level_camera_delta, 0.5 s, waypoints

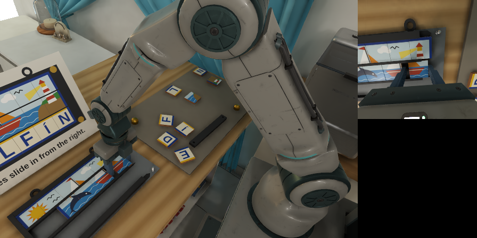R -121 606 421, 0 100 1, 59 -1 81, 57. Camera 626, 6 70 72, 100 -9 0

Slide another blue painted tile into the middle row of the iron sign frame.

R522458533500500500505
